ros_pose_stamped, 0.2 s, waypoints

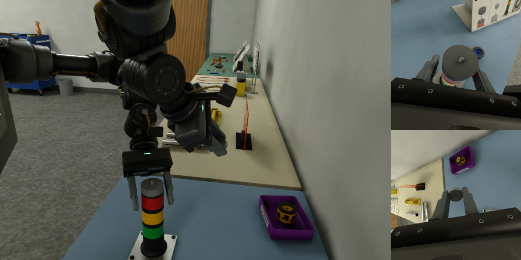R 539 -99 297, 67 23 -71, -27 -81 -52, 26. L 416 -42 144, -2 -79 -62, -100 2 0, 66. Base. Camera 312 -558 528, 33 87 -37, 94 -34 4
right_pose: {position: {x: 0.5385, y: -0.0988, z: 0.2972}, orientation: {x: -0.897, y: 0.226, z: -0.319, w: 0.208}}
right_gripper: {position: 0.0265}
left_pose: {position: {x: 0.4160, y: -0.0417, z: 0.1444}, orientation: {x: 0.628, y: -0.643, z: 0.305, w: 0.314}}
left_gripper: {position: 0.0661}
base: {forward: 0.0000, left: 0.0000, turn_left: 0.000}

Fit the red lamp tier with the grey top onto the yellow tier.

right_pose: {position: {x: 0.5385, y: -0.0987, z: 0.2975}, orientation: {x: -0.896, y: 0.226, z: -0.319, w: 0.208}}
right_gripper: {position: 0.0000}
left_pose: {position: {x: 0.4159, y: -0.0416, z: 0.1445}, orientation: {x: 0.628, y: -0.644, z: 0.304, w: 0.314}}
left_gripper: {position: 0.0740}
base: {forward: -0.0001, left: 0.0000, turn_left: 0.000}
